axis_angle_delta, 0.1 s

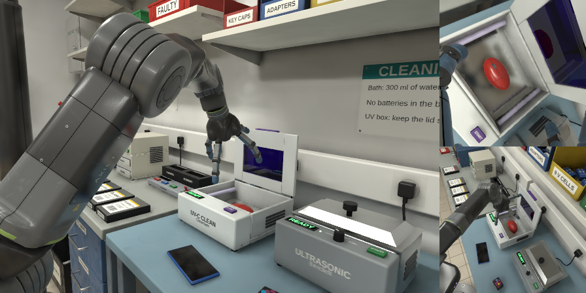R 308 546 214, 29 43 -85, 88 -47 6, 144, tips 0 -80 147, 114 0 129, 0 80 147, -114 0 129. Camera 317 -290 385, -6 98 -17, 100 7 2

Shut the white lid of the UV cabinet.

position: 1.9 2.0 3.2; rotation: 0.64 -0.30 -0.71 7.1; gripper: 12.6; thumb: 0.0 0.9 0.0; index: 0.0 0.0 0.0; middle: 0.0 -1.1 0.0; ring: 0.0 0.0 0.0
